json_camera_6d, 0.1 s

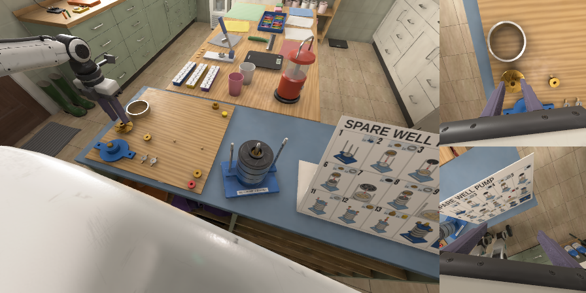R 481 59 150, 0 58 81, 62 63 -45, 128. L -391 -109 662, 0 58 81, 96 24 -17, 39. Base. Head 23 54. Camera 1358, 0 -58 -81
{"right": {"position": [0.481, 0.059, 0.150], "rotation": [0.781, -0.507, 0.365, 0.625, 0.635, -0.455], "gripper": 0.128}, "left": {"position": [-0.391, -0.109, 0.662], "rotation": [0.296, -0.778, 0.553, 0.955, 0.241, -0.172], "gripper": 0.039}, "base": [0.000, 0.000, 0.000], "head": [0.398, 0.950]}

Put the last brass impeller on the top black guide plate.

{"right": {"position": [0.481, 0.058, 0.151], "rotation": [0.781, -0.506, 0.365, 0.624, 0.635, -0.455], "gripper": 0.128}, "left": {"position": [-0.392, -0.095, 0.676], "rotation": [0.296, -0.778, 0.554, 0.955, 0.241, -0.173], "gripper": 0.039}, "base": [0.000, 0.000, 0.000], "head": [0.397, 0.948]}
